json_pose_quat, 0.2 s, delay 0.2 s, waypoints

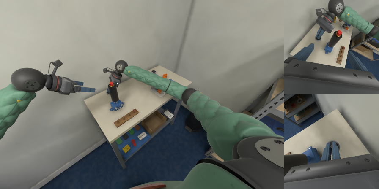R 793 21 885, -6 59 -80, 100 6 -3, 6. L 643 116 1061, 36 -70 -62, -82 -55 14, 110. Base. Camera 142 -24 1421, 68 -23 -69, -32 -95 0
{"right": {"position": [0.793, 0.021, 0.885], "rotation": [0.238, -0.656, -0.687, -0.202], "gripper": 0.006}, "left": {"position": [0.643, 0.116, 1.061], "rotation": [0.259, 0.808, -0.394, 0.352], "gripper": 0.110}, "base": [0.000, 0.000, 0.000]}

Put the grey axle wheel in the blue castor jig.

{"right": {"position": [0.792, -0.029, 0.902], "rotation": [0.215, -0.712, -0.642, -0.190], "gripper": 0.000}, "left": {"position": [0.643, 0.116, 1.060], "rotation": [0.259, 0.808, -0.395, 0.352]}, "base": [0.000, 0.001, 0.000]}
